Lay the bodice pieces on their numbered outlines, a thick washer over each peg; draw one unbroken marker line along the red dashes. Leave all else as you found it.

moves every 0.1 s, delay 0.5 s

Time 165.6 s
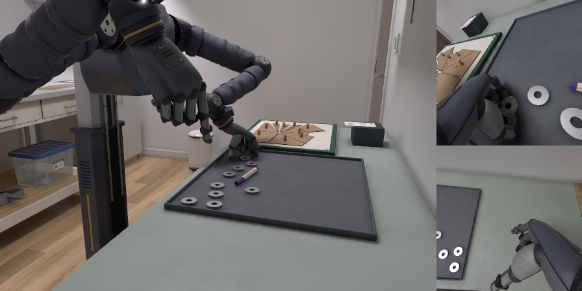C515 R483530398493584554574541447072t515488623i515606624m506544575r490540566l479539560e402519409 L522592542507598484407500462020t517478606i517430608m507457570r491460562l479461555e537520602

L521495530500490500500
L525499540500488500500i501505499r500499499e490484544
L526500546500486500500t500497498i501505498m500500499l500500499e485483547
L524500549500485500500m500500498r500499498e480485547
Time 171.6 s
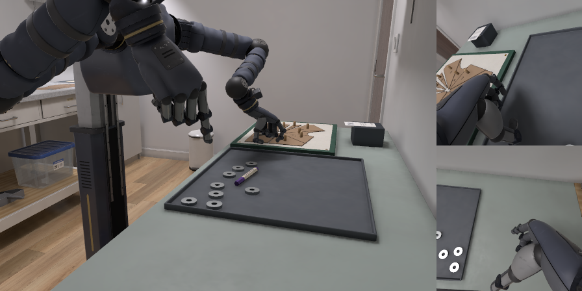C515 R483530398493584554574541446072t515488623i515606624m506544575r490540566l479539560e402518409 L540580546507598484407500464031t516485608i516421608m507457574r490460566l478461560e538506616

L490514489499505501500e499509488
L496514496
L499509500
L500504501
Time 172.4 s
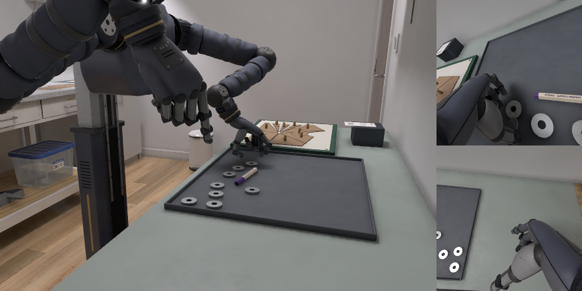C515 R483530398493584554574541447072t515488623i515606624m506544575r490540566l479539560e402519409 L525587527501598482401500490031t516485608i516421608m507457574r490460566l478461560e540513596

L500512500
L500514500
L500513500
L499508500
L500503500
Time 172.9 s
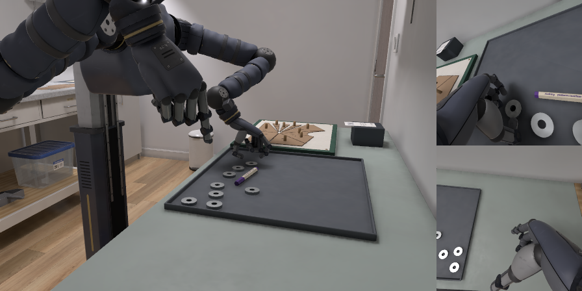C515 R483530398493584554574541447072t515488623i515606624m506544575r490540566l479539560e402519409 L525587527502598482401500490031t516485608i516421608m507457574r490460566l478461560e540514596

Lt500497499i500504499
Lt500495499i500505499
hold
Lt501495500i501505500
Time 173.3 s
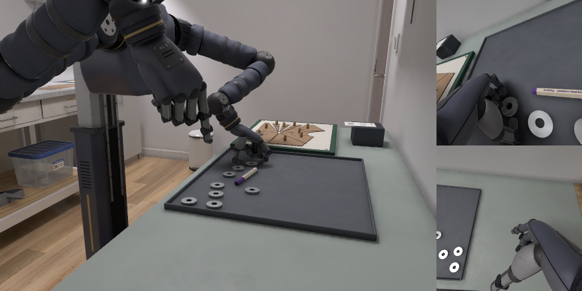C515 R483530398493584554574541447072t515488623i515606624m506544575r490540566l479539560e402519409 L525593527501598482401500490031t516485607i516421608m507457574r490460566l478461560e539517596

Li501505500
Li500505500
Lt499502500i500501500
Lt499499499i500502499m500500498r500500498l501500498
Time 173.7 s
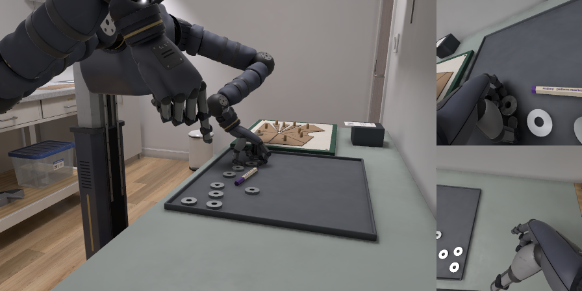C515 R483530398493584554574541447072t515488623i515606624m506544575r490540566l479539560e402519409 L525593527501598482401499490025t516482606i516425607m507457574r490460566l478461560e539517596

L500499500i501503499m500500497r500500497
L500494500t500495499i500504499m500500497r500500497l501500497
L500487500i501504499m500500497r500500497e502492498
L500478500m500500497r500500497l500500497e504486499
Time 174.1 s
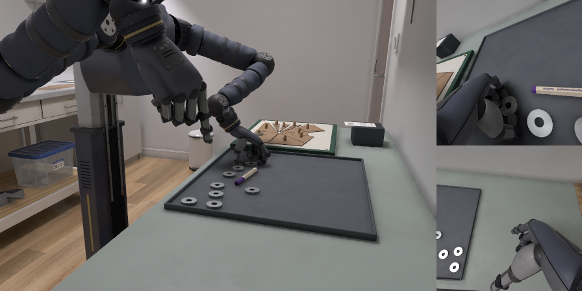C515 R483530398493584554574541447072t515488623i515606624m506544575r490540566l479539560e402519409 L525593527501598482401500490021t517479607i517429608m507457574r490460566l478461560e539517596

L500471501i501505499m500500497r500500497e504484503
L504474505500499500500m500500497r500500497l500499498e502485506
L508482511501497500500t501497499m500500497r500499498l500499498
L517491521500493500500
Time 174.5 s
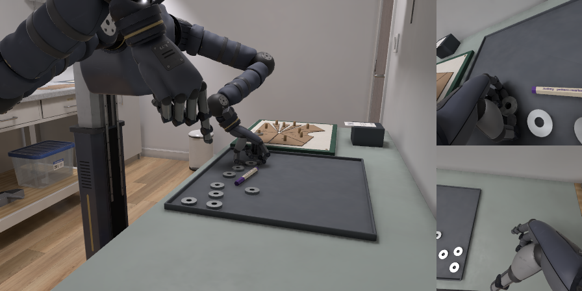C515 R483530398493584554574541447072t515488623i515606624m506544575r490540566l479539560e402519409 L525591527501598482401500490020t516478606i517430608m507457571r490460563l479461557e540515596

L524497531500490500500
L529499538500488500500m500499499r500499499l500499499e493488540
L532500542500487500500e490486542
L532500544500487500500e486488542
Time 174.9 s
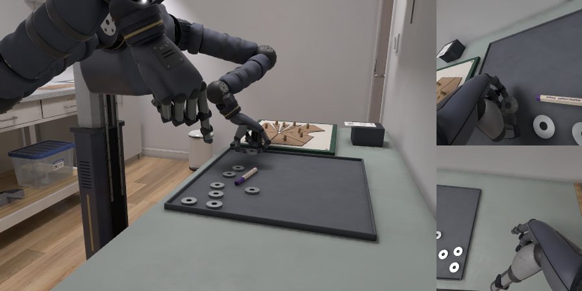C515 R483530398493584554574541447072t515488623i515606624m506544575r490540566l479539560e402518409 L526581529502598483401500489020t516478606i517430608m507457567r490460559l479460554e541509599

L531499544500487499500e484489540
L529500544500486499500e483491537
L529500543500486500500e483491532
L528500543500487500500e482492529
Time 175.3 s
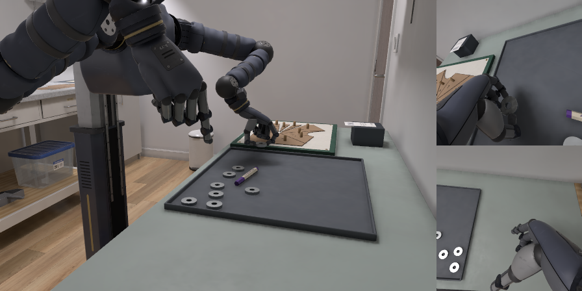C515 R483530398493584554574541447072t515488623i515606624m506544575r490540566l479539560e402519409 L537579543504598483404500473020t517478606i517430608m507456565r490459558l478459553e538504616

L527499543501487500500e482493527
L526499543501486500500e484493522
L526499543500486500500e484495519
L525500543500486500500e485494518
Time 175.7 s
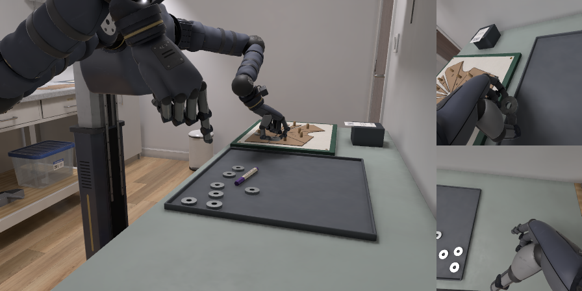C515 R483530398493584554574541447072t515488623i515606624m506544575r490540566l479539560e402519409 L551579562508598484411500454020t517478606i517430608m507456565r490459558l478459552e531500633

L523500544500487500500
L522500543500487499500
L522499543500486499500
L521500544501486500500
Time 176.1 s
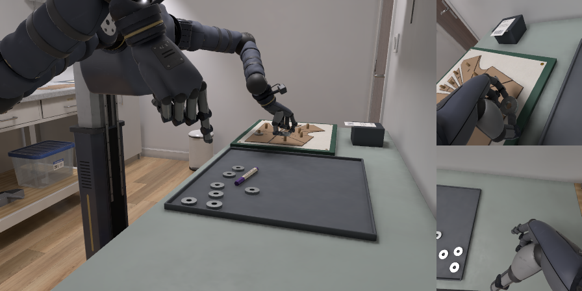C515 R483530398493584554574541447072t515488623i515606624m506544575r490540566l479539560e402518409 L563579581511598487423500437020t517478606i517430608m507456565r490459558l478459552e523497643

L520500543501487500500
L519500542500487500500e495495505
L518499543500486500500
L517499543500486500500
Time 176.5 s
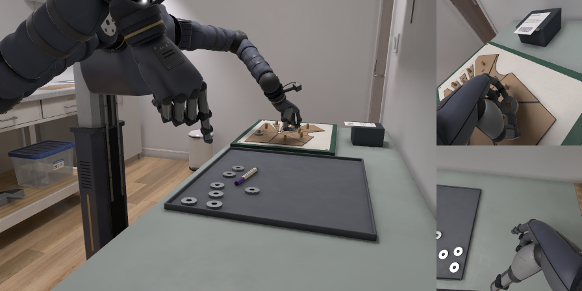C515 R483530398493584554574541447072t515488623i515606624m506544575r490540566l479539560e402519409 L574579600514598489437500422020t517478606i517430608m507456565r490459558l478459552e517496650

L516500543500486500500
L516499543501487499500
L514499542501487500500
L512500539500488500500
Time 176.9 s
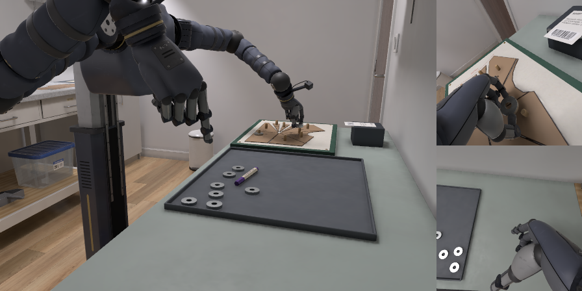C515 R483530398493584554574541447072t515488623i515606624m506544575r490540566l479539560e402519409 L583579619515598492454500411020t517478606i517430608m507456565r490459558l478459552e515494652

L511501534500489499500
L507504524501492499500
L504505514501495500500
L502503507
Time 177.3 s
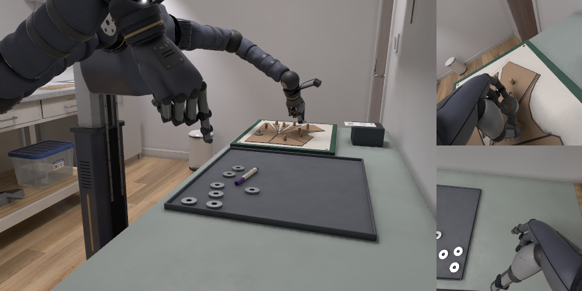C515 R483530398493584554574541446072t515488623i515606624m506544575r490540566l479539560e402519409 L591579638517598495474500404020t517478606i517430608m507456565r490459558l478459552e514495652

Le503498498
hold
hold
L504500497
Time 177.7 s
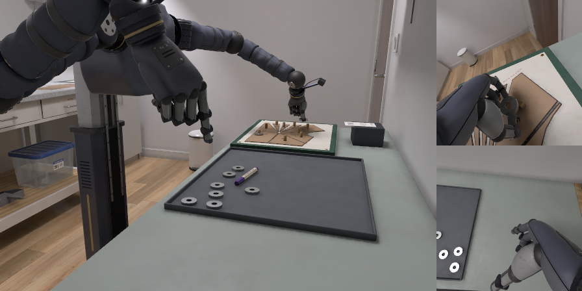C515 R483530398493584554574541446072t515488623i515606624m506544575r490540566l479539560e402519409 L595581651517598498488500401020t517478606i517430608m507456565r490459558l478459552e516496651

L508500494
L510500493
L510500494
L506503497
